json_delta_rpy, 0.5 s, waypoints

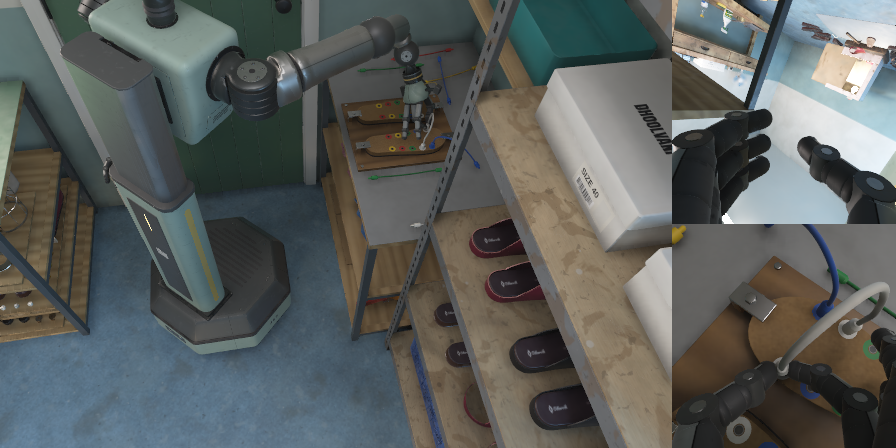R 597 -465 837, -15 -55 -82, -99 9 12, 5, tips 0 -14 143, 23 78 145, 0 9 144, -23 89 140. L -80 305 652, -99 -9 -6, 11 -95 -30, 22, tips 0 21 145, 23 -19 147, 0 -19 147, -23 -19 147. Base. Camera -577 -866 2089, 46 28 -84, 57 -82 4

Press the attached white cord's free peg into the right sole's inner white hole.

{"right": {"position": {"x": -1.0, "y": 0.9, "z": -15.6}, "grip": 0.00, "thumb": {"thumb_x": 0.0, "thumb_y": 34.4, "thumb_z": -21.5}, "index": {"index_x": 0.0, "index_y": -0.1, "index_z": 0.0}, "middle": {"middle_x": 0.0, "middle_y": -48.3, "middle_z": -42.8}, "ring": {"ring_x": 0.0, "ring_y": 0.2, "ring_z": 0.2}}, "left": {"position": {"x": -0.3, "y": 0.7, "z": -0.3}, "thumb": {"thumb_x": 0.0, "thumb_y": 0.6, "thumb_z": 0.0}, "index": {"index_x": 0.0, "index_y": 0.3, "index_z": 0.1}, "middle": {"middle_x": 0.0, "middle_y": 0.3, "middle_z": 0.1}, "ring": {"ring_x": 0.0, "ring_y": 0.3, "ring_z": 0.1}}, "base": {"forward": 0.2, "left": 0.1, "turn_left": 0.0}}
